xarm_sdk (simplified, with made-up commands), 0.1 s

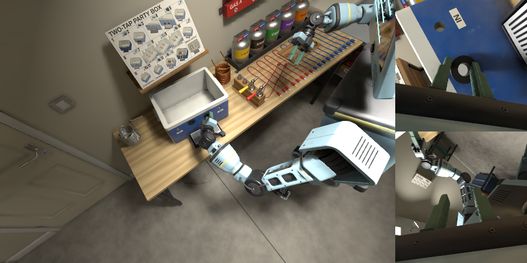R 364 -187 341, -11 89 -44, -63 -40 -66, 42. L 592 255 166, 58 -73 -37, 25 59 -77, 32. Base. Camera 151 642 1079, 41 -26 -87, -74 -65 -16
right.set_servo_cartesian([364.5, -186.9, 341.3, -123.6, 37.6, -14.9])
right.set_gripper_position(321)
left.set_servo_cartesian([592.1, 254.9, 165.6, -115.5, 31.7, -155.5])
left.set_gripper_position(249)
base.move(0.0, 0.0, 0.0)

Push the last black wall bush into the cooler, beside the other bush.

right.set_servo_cartesian([366.2, -185.3, 341.5, -123.7, 37.7, -15.0])
left.set_servo_cartesian([594.6, 258.1, 159.7, -116.1, 31.3, -155.4])
left.set_gripper_position(236)
